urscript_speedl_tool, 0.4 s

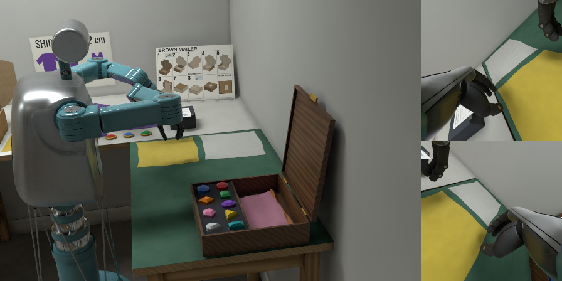R -195 788 1821, 4 100 1, 99 -4 16, 31, tips 15 24 125, 21 70 126, 4 70 125. L -222 788 2012, 4 100 1, -99 4 -16, 31, tips 15 -24 125, 21 -70 126, 4 -70 126. Base. Camera 899, -2 41 91, 100 5 0

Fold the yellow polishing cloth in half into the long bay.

speedl(in_tool([-0.001, -0.003, 0.012, 0.00, 0.00, 0.00]), a=5) # right
rq_move(173) # right
set_thumb([0.000, 0.000, 0.000]) # right
set_index([0.000, 0.000, 0.000]) # right
set_middle([0.000, 0.000, 0.000]) # right
speedl(in_tool([0.001, 0.003, 0.012, 0.00, 0.00, 0.00]), a=5) # left
rq_move(172) # left
set_thumb([0.000, 0.000, 0.000]) # left
set_index([0.000, 0.000, 0.000]) # left
set_middle([0.000, 0.000, 0.000]) # left
set_base([0.000, 0.001, 0.000])
